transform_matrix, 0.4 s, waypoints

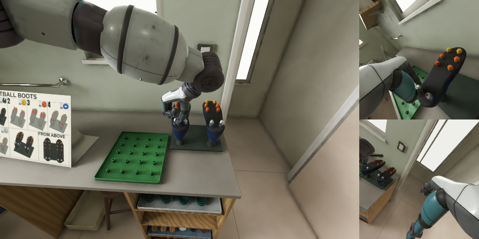R 469 -434 469, 0 0 -100, 100 0 0, 119, tips 21 -14 152, 30 130 154, 6 130 155. L 708 46 175, 1 2 -100, -46 -89 -2, 1, tips 19 -43 153, 24 -74 155, 9 -54 89. Base. Head 3 36. Camera 243 4 515, 81 4 -59, 5 -100 0
right matrix: 0.000 1.000 0.002 0.469 1.000 0.000 -0.001 -0.434 -0.001 0.002 -1.000 0.469; gripper: 0.119; thumb: 0.021 -0.014 0.152; index: 0.030 0.130 0.154; middle: 0.006 0.130 0.155
left matrix: 0.890 -0.455 0.010 0.708 -0.455 -0.890 0.021 0.046 0.000 -0.023 -1.000 0.175; gripper: 0.001; thumb: 0.019 -0.043 0.153; index: 0.024 -0.074 0.155; middle: 0.009 -0.054 0.089
base: 0.000 0.000 0.000
head: 0.053 0.628

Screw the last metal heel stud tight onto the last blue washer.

right matrix: -0.001 1.000 0.002 0.469 1.000 0.001 -0.002 -0.433 -0.002 0.002 -1.000 0.469
left matrix: 0.202 -0.979 0.018 0.711 -0.979 -0.202 0.005 0.048 -0.001 -0.019 -1.000 0.175; thumb: 0.024 -0.064 0.146; index: 0.027 -0.055 0.147; middle: 0.009 -0.055 0.084
